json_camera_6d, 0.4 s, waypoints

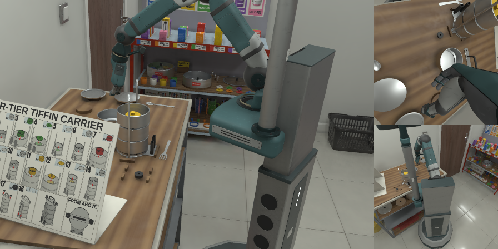R -291 -155 1592, -37 31 87, -2 94 -35, 49, tips 15 8 124, 21 71 125, 4 72 125. Base. Camera 1620, 6 -89 -45
{"arm": {"position": [-0.291, -0.155, 1.592], "rotation": [0.930, 0.145, 0.339, -0.020, 0.938, -0.346], "gripper": 0.049, "thumb": [0.015, 0.008, 0.124], "index": [0.021, 0.071, 0.125], "middle": [0.004, 0.072, 0.125]}, "base": [0.000, 0.000, 0.000]}

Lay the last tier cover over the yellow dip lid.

{"arm": {"position": [-0.329, -0.146, 1.665], "rotation": [0.810, -0.108, 0.577, 0.282, 0.933, -0.221], "gripper": 0.024, "thumb": [0.015, 0.026, 0.125], "index": [0.021, 0.063, 0.125], "middle": [0.004, 0.062, 0.125]}, "base": [0.000, 0.000, 0.000]}
